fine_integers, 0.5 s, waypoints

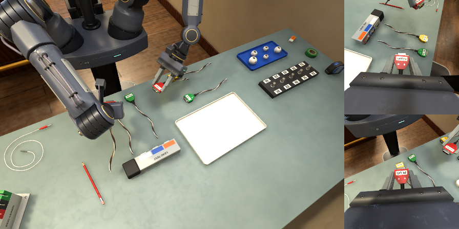R 493 -48 946, -68 19 -71, 28 96 -1, 39. L 446 162 913, 27 -66 -71, -93 -38 0, 39. Camera 944 -49 1543, -47 27 -84, 41 91 6
49349,-4762,94620,-3371,-23334,-1304,3892,44578,16188,91312,21264,-14298,8800,3891

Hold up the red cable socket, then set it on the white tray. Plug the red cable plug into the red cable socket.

51395,2059,96661,-7926,-22496,-3311,0,46183,17728,95981,22205,-13291,9212,0
